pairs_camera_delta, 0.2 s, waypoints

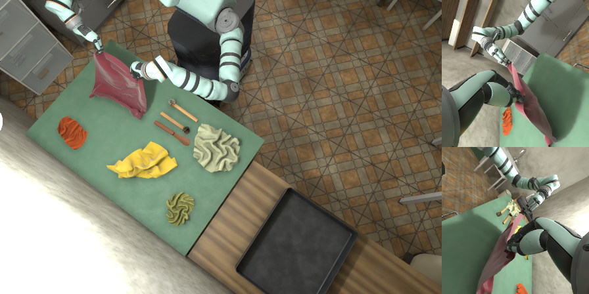R -499 -397 1191, 5 50 87, 81 48 -33, 0, tips 14 35 105, 18 44 105, 4 42 106. L -325 -280 1160, -26 30 92, 82 57 5, 0, tips 11 -45 101, 17 -34 102, 2 -43 108. Base. Camera 1245, -1 -25 -97

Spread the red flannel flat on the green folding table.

R: position x=-14 y=+14 z=-32 rotation rx=-3.4 ry=-0.2 rz=+1.1 thumb thumb_x=+4 thumb_y=+34 thumb_z=-20 index index_x=-2 index_y=-23 index_z=-13 middle middle_x=+1 middle_y=-13 middle_z=-8 | L: position x=-14 y=+15 z=-32 rotation rx=-1.5 ry=-2.6 rz=-0.3 thumb thumb_x=+6 thumb_y=-23 thumb_z=-15 index index_x=-2 index_y=+13 index_z=-8 middle middle_x=+3 middle_y=+17 middle_z=-10
